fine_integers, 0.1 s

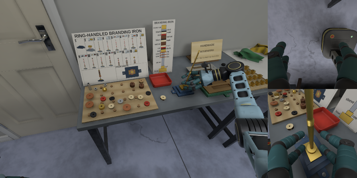R 571 -403 847, 40 75 -53, 88 -47 0, 33, tips 19 -24 131, 19 25 131, -19 25 131, -19 -25 131. L 251 369 789, 0 0 -100, 0 -100 0, 112, tips 19 66 131, 19 -66 131, -19 -66 131, -19 66 131. Base. Head -12 45. Camera 132 -17 1302, 69 -15 -71, -21 -98 0
57061,-40281,84691,-20399,-12252,-11340,3295,1858,-2427,13101,1857,2488,13123,-1857,2457,13135,-1857,-2485,13095,25140,36885,78858,31410,-3,-31,11170,1856,6610,13104,1857,-6608,13104,-1857,-6608,13104,-1857,6613,13102,0,0,0,-2079,7844

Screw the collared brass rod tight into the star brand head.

56787,-40302,84807,-19415,-13255,-10837,3293,1858,-2431,13101,1857,2477,13121,-1857,2532,13119,-1857,-2488,13093,25089,36905,78872,31404,0,-16,11170,1856,6610,13104,1857,-6608,13104,-1857,-6608,13104,-1857,6614,13101,-5,-2,-3,-2074,7844
